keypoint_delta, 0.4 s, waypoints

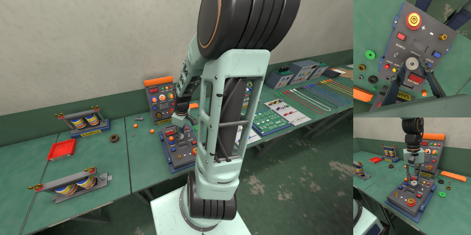R 23 575 415, 0 100 -1, -47 -1 -88, 40. Base. Camera 681, 0 72 69, 100 0 0

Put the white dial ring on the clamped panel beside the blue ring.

R500521500493499487507499513 B500500500
